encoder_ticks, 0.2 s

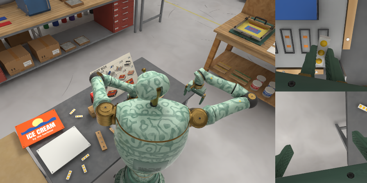R joints 134 75 -118 135 -111 110 -118, 316 -308 312, -1 0 -100, 65 76 0, 110. L joints 91 23 -120 103 99 -72 45, 402 97 68, 0 1 -100, 85 53 0, 17. Torso joints 393. Base. Camera -571 113 1305, 68 -3 -73, 1 -100 5
3575,2900,703,3585,780,3305,710,110,3087,2308,687,3215,3177,1231,2563,17,393,0,0,2048

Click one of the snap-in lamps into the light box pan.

3575,2900,703,3585,780,3305,710,110,3088,2270,680,3228,3168,1234,2717,0,393,0,0,2048
